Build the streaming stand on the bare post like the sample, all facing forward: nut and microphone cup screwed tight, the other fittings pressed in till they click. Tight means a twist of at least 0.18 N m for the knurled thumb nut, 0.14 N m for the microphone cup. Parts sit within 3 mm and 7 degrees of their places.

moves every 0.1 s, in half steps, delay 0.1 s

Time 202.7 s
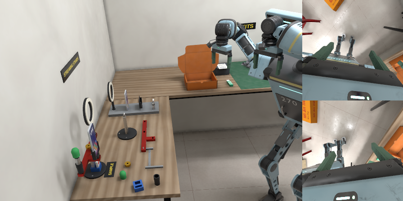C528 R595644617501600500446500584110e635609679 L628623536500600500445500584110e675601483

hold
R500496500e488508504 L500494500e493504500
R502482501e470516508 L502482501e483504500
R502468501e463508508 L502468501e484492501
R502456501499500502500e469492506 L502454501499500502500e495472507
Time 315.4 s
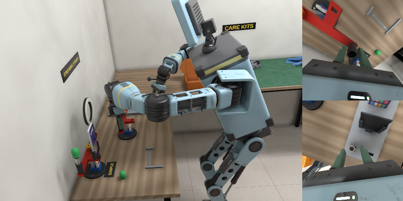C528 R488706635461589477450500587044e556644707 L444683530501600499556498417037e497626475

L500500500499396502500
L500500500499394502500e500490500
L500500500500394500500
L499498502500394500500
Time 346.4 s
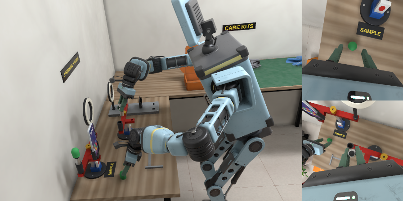C528 R446661532461589477450500587019e494633614 L450712479455589500502501600058e531642432

R487498477e504498469
Re500494493
R499500502500500500500
hold
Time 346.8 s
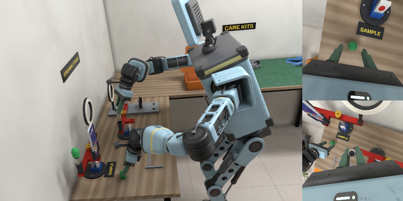C528 R444660529460589477450500587019e495632610 L450712480455589500502501600058e531642432

hold
R500500500
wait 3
R497516501
R493530503503500499500
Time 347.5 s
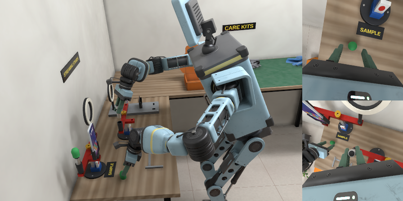C528 R444662529461589477450500587019e495633610 L450712479455589500502501600058e531642432

R493532503
R497524501
R500522500
R500520500
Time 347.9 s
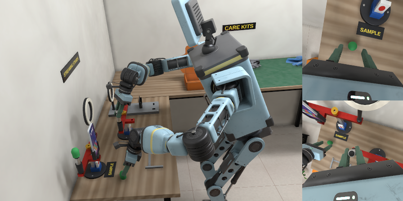C528 R443668529461589478450499587019e495636610 L450712479455589500502501600058e531642432

R500512500
hold
hold
hold
